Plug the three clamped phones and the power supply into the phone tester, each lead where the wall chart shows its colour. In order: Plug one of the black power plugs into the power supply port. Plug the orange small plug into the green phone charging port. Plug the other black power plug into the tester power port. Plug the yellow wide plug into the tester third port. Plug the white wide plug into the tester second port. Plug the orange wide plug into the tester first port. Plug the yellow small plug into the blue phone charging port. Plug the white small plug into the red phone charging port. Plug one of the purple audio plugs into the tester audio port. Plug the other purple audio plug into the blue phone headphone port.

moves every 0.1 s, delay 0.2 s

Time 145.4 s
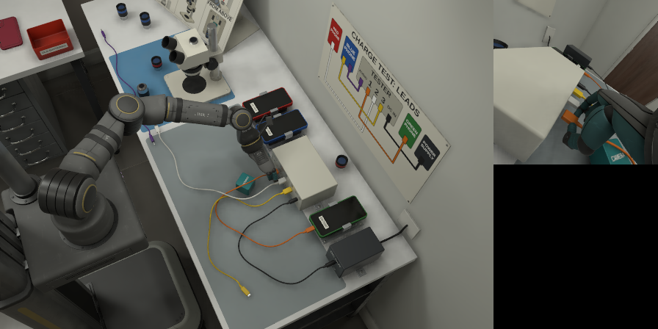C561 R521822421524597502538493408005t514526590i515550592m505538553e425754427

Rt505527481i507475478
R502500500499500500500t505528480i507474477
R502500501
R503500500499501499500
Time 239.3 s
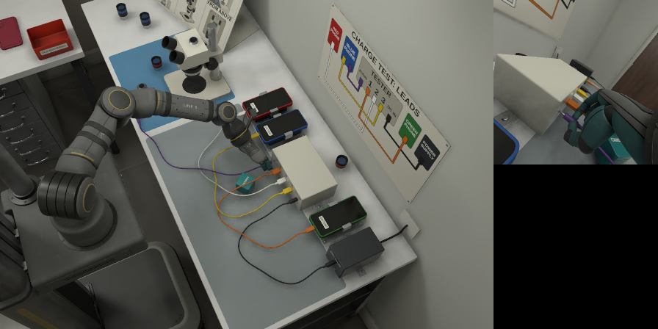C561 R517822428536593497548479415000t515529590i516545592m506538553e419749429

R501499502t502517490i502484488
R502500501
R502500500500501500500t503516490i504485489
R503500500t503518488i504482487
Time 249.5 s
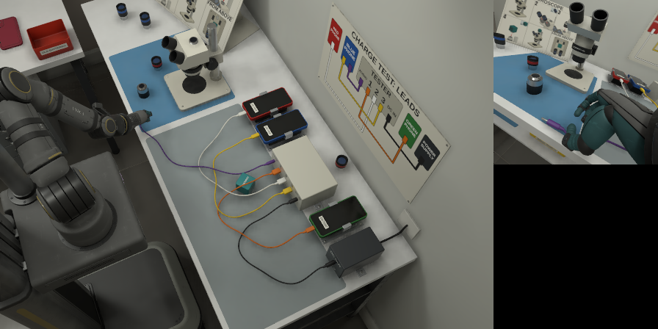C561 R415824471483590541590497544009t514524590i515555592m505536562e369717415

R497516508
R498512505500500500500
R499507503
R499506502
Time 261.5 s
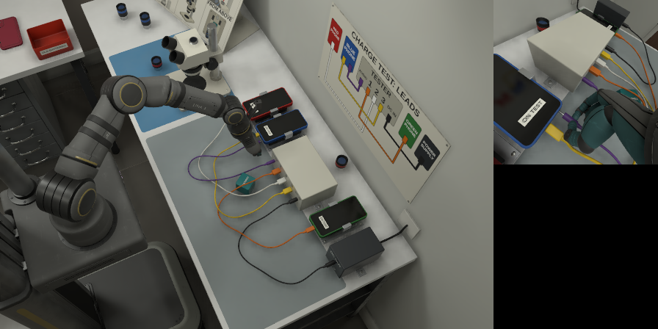C561 R508822447506586551541545420000t515530590i516545592m506538553e430727422

R503500501
hold
hold
hold
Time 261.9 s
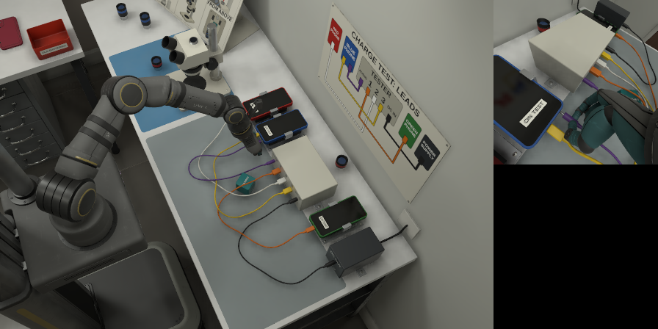C561 R509822448506586551541545420000t515530591i516546593m506538553e430728422

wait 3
R502500500499501500500
R503500500
R503499500
R504499501500501501500
R504499502
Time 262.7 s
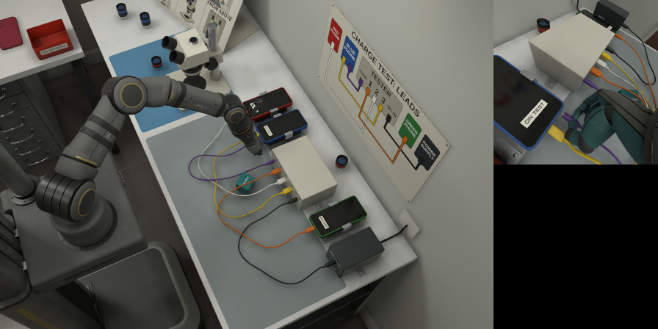C561 R509822448507586551540544420000t515530591i516546593m506538553e430728423

R504500503
R505500502
R505501502500501500500
R506500501
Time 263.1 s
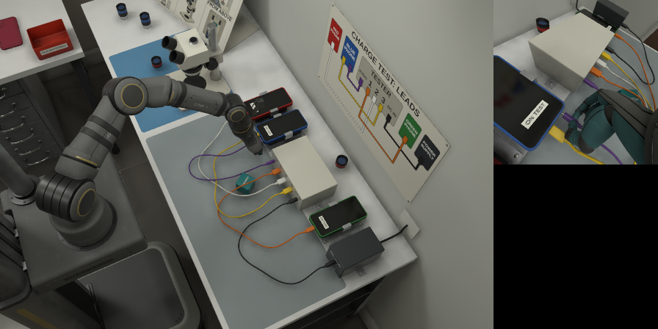C561 R509822448506586551539545419000t515531591i516546593m506538553e431729422

R507499501
R507498502
R507497502500500500500
R507498502
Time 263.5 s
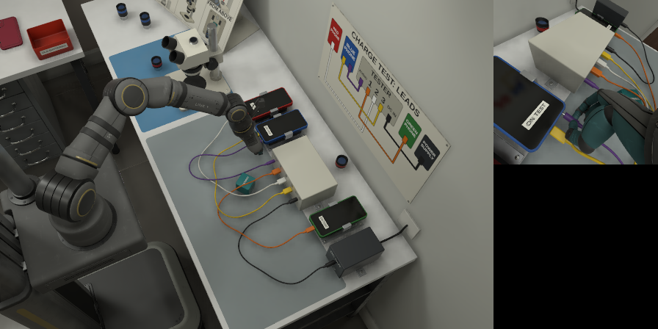C561 R510822448507586550538544419000t514531590i515546593m506538553e431730422

R507499502
R505499502
R503498503
R503499502
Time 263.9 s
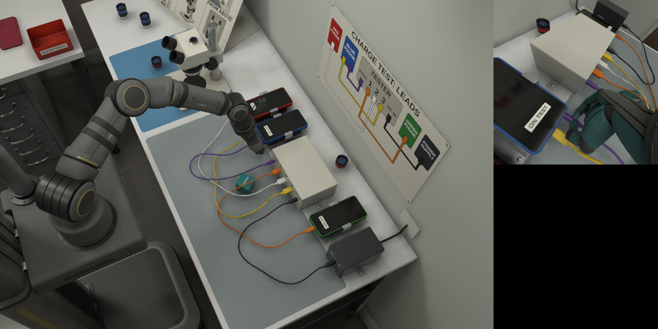C561 R511822449506586550538544419000t514531590i515546593m506538553e432730422

hold
R504499501
hold
hold
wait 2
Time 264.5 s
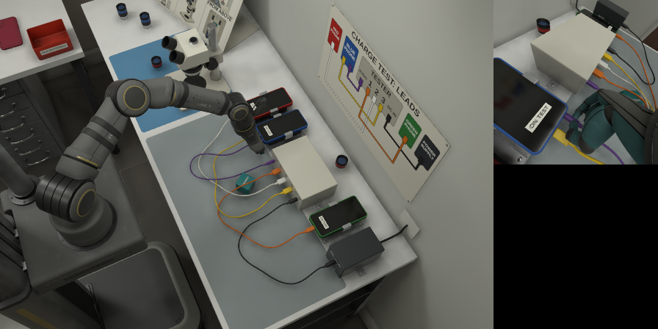C561 R511822449507586550538544419000t514531590i515546593m506538553e432731422

hold
R502499501t504515490i504484489
R501500500t501500500i500499500
Rt500499500i500501500
Rt500499500i500502500
Rt500498500i500502500
R500499500t500497500i500502500
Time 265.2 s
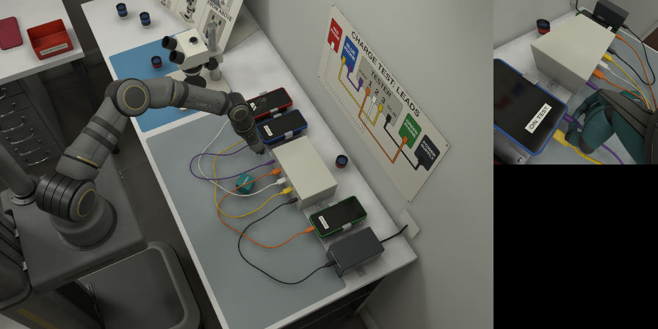C561 R511822449507586550538544419001t514529591i515548593m506538553e432730422

R499495499t500494500i499507499m500499504
R497489498t501496500i499506498m500500505
R492479495t501499500i500503499m500500505
R485471491m500500505
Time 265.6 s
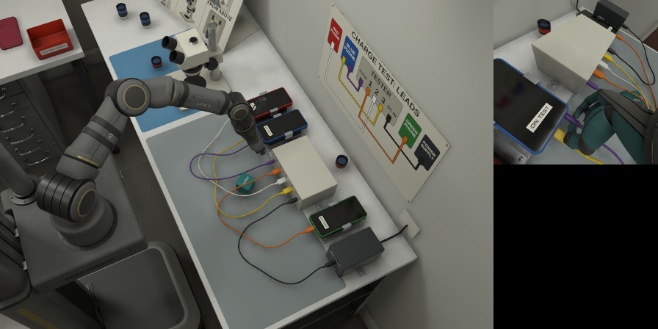C561 R510821449507586550538544419008t514525590i515553592m506537556e431729422

R475462487t500501500i500499500m500499504
R467456482t500501500m500499503
R461453480
R460452478m500500501
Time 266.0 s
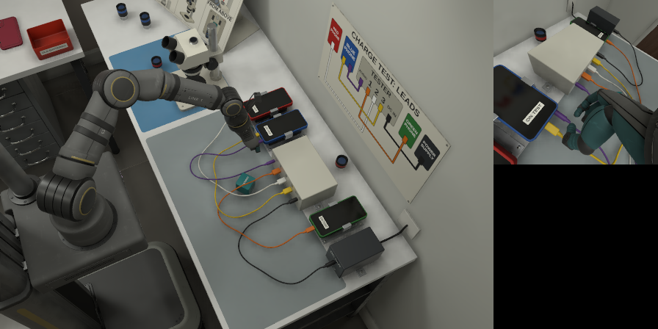C561 R504810446507586551538545419007t515525591i515553592m506536561e424718421

R462456480
R466461482
R472468485
R478474487e476481484
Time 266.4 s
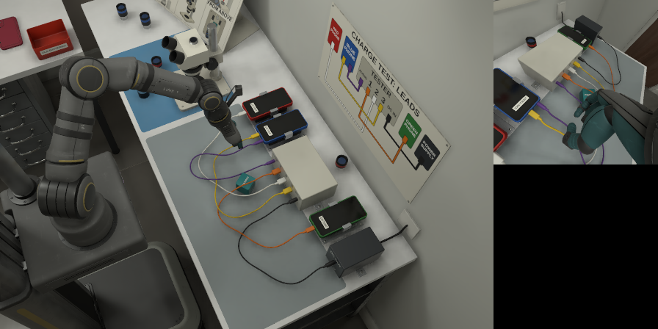C561 R491795439507586551538545419006t515526591i515553592m506536562e412702415

R484481491
R490487494
R494493497
R498497498
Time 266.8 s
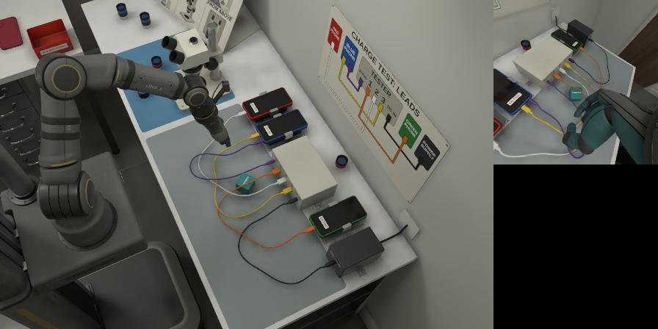C561 R485787436507586551538545419006t515526591i515553592m506536562e405697410

hold
hold
hold
hold
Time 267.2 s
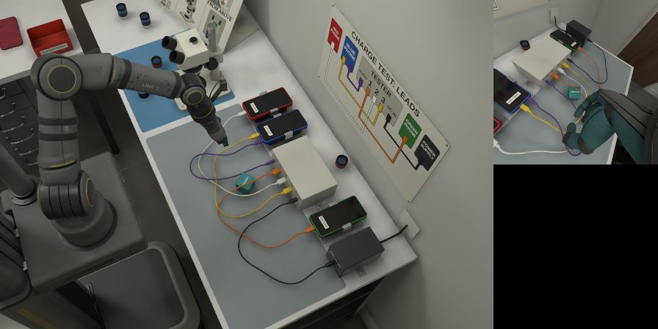C561 R484787436507586550538544419006t515526591i515553592m506536562e404696410

hold
hold
hold
hold
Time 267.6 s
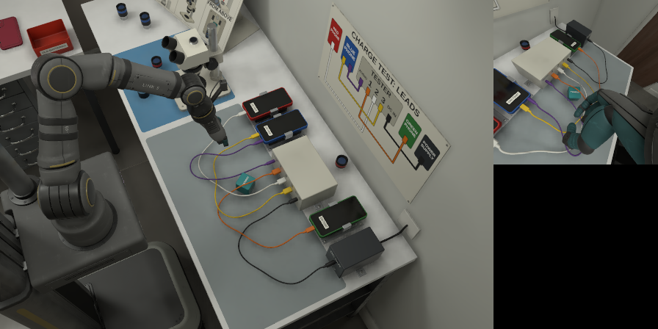C561 R484787436507586550538544419006t515526591i515553592m506536562e404696410

hold
hold
hold
hold
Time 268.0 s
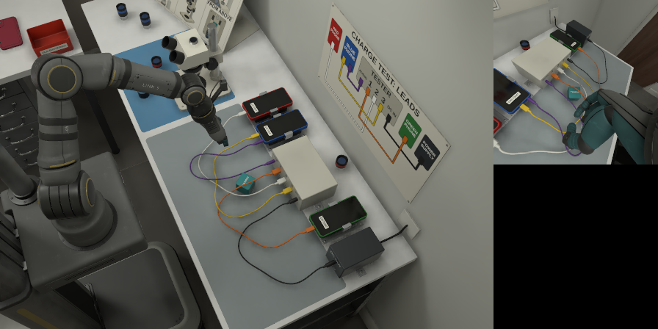C561 R484787436507586550538544419006t515526591i515553592m506536562e404696410

done
